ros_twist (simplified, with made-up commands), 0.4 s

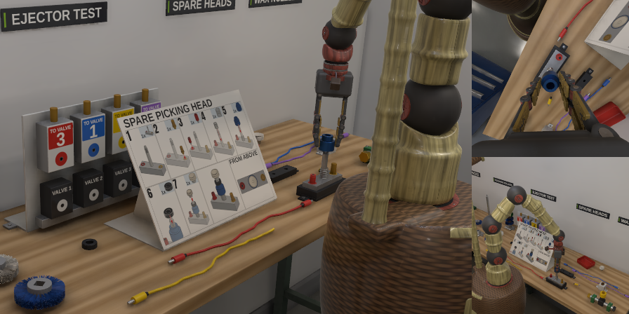R 430 -131 151, 0 0 -100, 65 76 0, 40. Base. Camera -800 1128 692, 75 -58 -33, -59 -80 6

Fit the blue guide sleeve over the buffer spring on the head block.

twist: {linear: {x: 0.001, y: 0.001, z: -0.109}, angular: {x: 0.00, y: 0.00, z: 0.00}}
gripper: {position: 0.036}
cmd_vel: {linear: {x: 0.000, y: 0.000}, angular: {z: 0.000}}
